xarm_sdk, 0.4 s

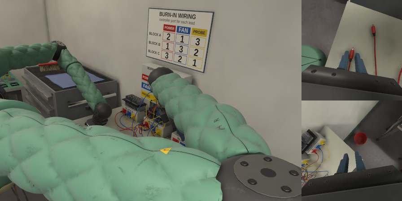R 595 -403 1089, 35 -24 -91, -57 -82 0, 20. L 568 206 818, -4 57 -82, 100 6 0, 20. Base. Camera 69 -782 1476, 64 66 -39, 74 -67 6
right.set_servo_cartesian([595.0, -402.8, 1089.1, -180.0, -24.8, -34.6])
right.set_gripper_position(158)
left.set_servo_cartesian([568.3, 205.6, 817.6, -179.9, -35.0, 93.7])
left.set_gripper_position(158)
base.move(0.0, 0.0, 0.0)

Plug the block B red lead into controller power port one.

right.set_servo_cartesian([595.1, -402.7, 1089.1, -180.0, -24.8, -34.6])
left.set_servo_cartesian([568.2, 206.2, 817.4, -179.8, -34.6, 93.6])
left.set_gripper_position(3)
base.move(0.0, -0.1, 0.0)
